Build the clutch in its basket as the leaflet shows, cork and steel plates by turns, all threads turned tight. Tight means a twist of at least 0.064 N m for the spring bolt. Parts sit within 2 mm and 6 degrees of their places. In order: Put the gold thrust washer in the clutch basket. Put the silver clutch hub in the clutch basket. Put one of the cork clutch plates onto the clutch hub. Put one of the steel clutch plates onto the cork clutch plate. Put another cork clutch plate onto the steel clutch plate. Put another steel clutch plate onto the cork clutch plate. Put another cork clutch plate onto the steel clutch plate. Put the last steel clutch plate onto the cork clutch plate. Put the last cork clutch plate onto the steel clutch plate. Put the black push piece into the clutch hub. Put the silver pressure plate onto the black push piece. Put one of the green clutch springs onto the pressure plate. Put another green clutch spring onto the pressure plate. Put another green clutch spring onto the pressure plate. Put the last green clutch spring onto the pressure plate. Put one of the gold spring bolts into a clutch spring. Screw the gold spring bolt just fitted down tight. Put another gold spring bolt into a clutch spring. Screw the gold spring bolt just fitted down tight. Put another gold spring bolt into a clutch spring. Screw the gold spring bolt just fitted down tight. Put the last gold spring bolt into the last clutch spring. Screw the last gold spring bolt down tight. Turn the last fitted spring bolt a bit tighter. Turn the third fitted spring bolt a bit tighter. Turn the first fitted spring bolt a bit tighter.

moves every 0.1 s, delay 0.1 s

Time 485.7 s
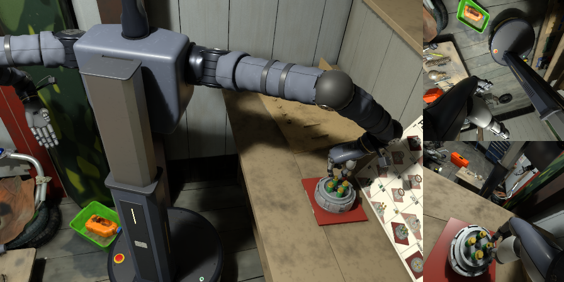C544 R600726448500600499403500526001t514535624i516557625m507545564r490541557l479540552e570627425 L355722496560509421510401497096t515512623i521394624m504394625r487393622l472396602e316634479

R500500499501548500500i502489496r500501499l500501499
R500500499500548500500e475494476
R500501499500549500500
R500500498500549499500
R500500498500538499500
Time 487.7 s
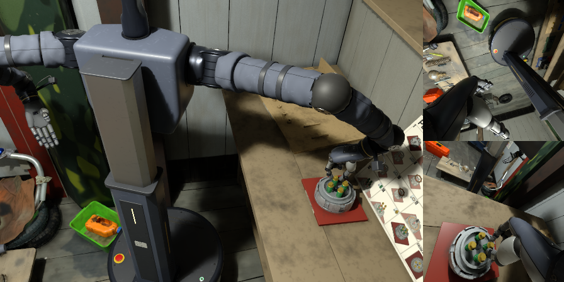C544 R600726447501600500404501528008t514531624i516563625m507545564r490541557l478541551e568627423 L355722496560509421510401496096t515512623i521394624m504394625r487393622l472396602e316634479

R499501500500453500500m500498505r500500504l500499503e508500511
R500500500500452500500m500500507r500500503l500501504
R500499500500452500500r500500502l501499504
R499500500499453500500r500500502l501499504e501494504
R500500501499453499500m499501502r500500502
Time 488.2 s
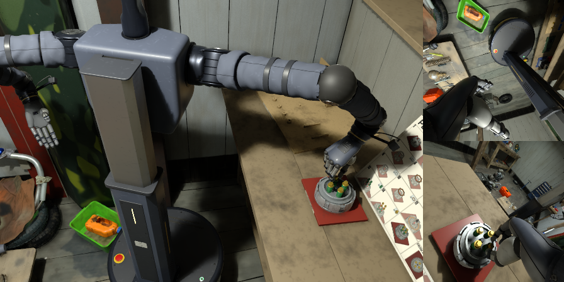C544 R600726447500600501426500433008t515530624i515564625m507543573r490540563l479539558e573625430 L355722496560509421510401496096t515512623i521394624m504394625r487393622l472396602e316634479

R501500500500452499500r500500502
R500500499500452500500r500500502e495490497
R500500500499453500500
R500500500500453499500
R500499500500464500500e492488495
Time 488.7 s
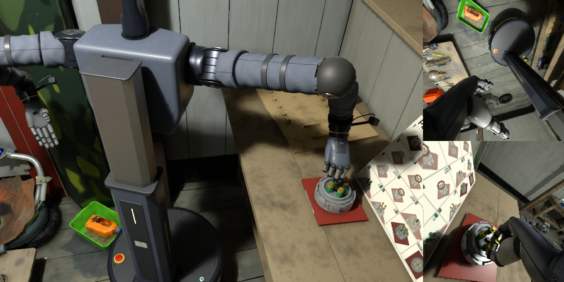C544 R600726447500600501509501400009t515530624i515564625m506544574r490540566l479539560e570618428 L355722496560509421510401496096t515512623i521394624m504394625r487393622l472396602e316634479

R500499500500483500500
hold
hold
hold
hold
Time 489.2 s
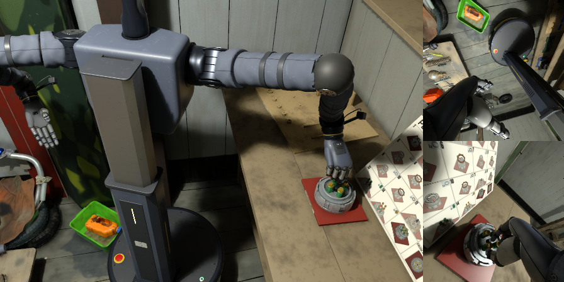C544 R600726447499600501524501403009t515530624i515564625m506544574r490540566l479539560e568616427 L355722496560509421510401496096t515512623i521394624m504394625r487393622l472396602e316634479

R500500500500501500500t500503500i500498500
R500501500500502500500t500504500i500497500
hold
R500500500500501500500t500499500i500497500
R500500500500502500500i500497500
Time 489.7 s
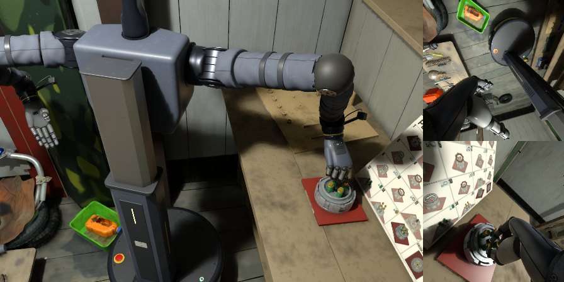C544 R600726447500600501522501402005t515532624i516561625m506544574r490540566l479539560e569617428 L355722496560509421510401496096t515512623i521394624m504394625r487393622l472396602e316634479

R500500500500506500500i500497500
R500500500500524500500i500497500
R500500500500543500500i500496500e508515504
R500501500500552500500
R500501501500554501500t500503499i500499499
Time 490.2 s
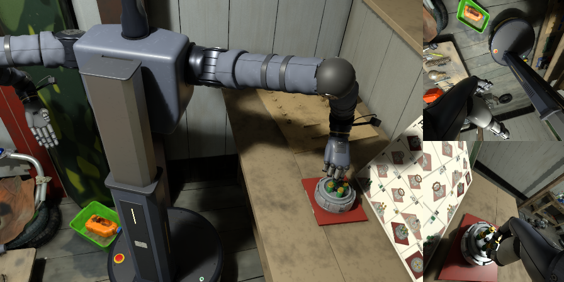C544 R600726447501600501476501403005t515531624i516557626m506544574r490540566l479539560e571620429 L355722496560509421510401496096t515512623i521394624m504394625r487393622l472396602e316634479

R500501501500553501500t501508498i501495498m500500498r500500498l500501498e505513502
R499500501500553500500m501500497r500500497l501500497
R499500501501553500500t501507499i501494498r500500497l501500497
R500500501501553500500t501507498i501492497m500500497r500500497l501500497e496506492
R500500501501553500500t501508498i502490497m500500497r500500497
